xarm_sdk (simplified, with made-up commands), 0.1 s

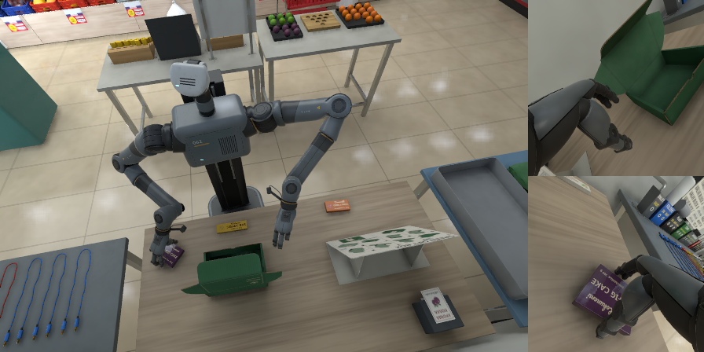R 371 -345 803, 0 0 -100, 72 -69 0, 96, tips 16 -13 122, 29 104 124, 6 107 125, -13 41 67. L 489 163 960, 15 -9 -99, -87 46 -17, 73, tips 17 -2 124, 28 -91 125, 6 -92 124, -13 -40 66. Base. Camera 846 36 1975, -54 12 -83, 26 96 -4
right.set_servo_cartesian([370.5, -344.6, 803.0, -180.0, 0.3, 46.2])
right.set_gripper_position(850)
right.move_thumb(16.4, -12.9, 121.6)
right.move_index(28.9, 104.5, 124.0)
right.move_middle(5.6, 106.9, 124.6)
right.move_ring(-13.1, 40.6, 66.7)
left.set_servo_cartesian([489.4, 162.7, 959.7, -170.1, -0.3, -118.0])
left.set_gripper_position(642)
left.move_thumb(16.7, -2.2, 123.7)
left.move_index(27.6, -91.0, 125.0)
left.move_middle(5.6, -91.6, 124.4)
left.move_ring(-13.1, -40.2, 66.5)
base.move(0.0, 0.0, 0.0)

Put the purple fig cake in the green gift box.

right.set_servo_cartesian([370.6, -344.6, 800.9, -180.0, 0.4, 46.2])
right.move_thumb(16.6, -12.5, 122.0)
right.move_index(29.5, 106.3, 124.0)
right.move_middle(5.6, 106.5, 124.5)
right.move_ring(-13.1, 40.6, 66.6)
left.set_gripper_position(643)
left.move_thumb(16.8, -1.6, 123.6)
left.move_index(27.5, -91.1, 125.0)
left.move_middle(5.6, -92.3, 124.4)
left.move_ring(-13.3, -39.9, 66.2)
base.move(0.2, 0.0, 0.0)
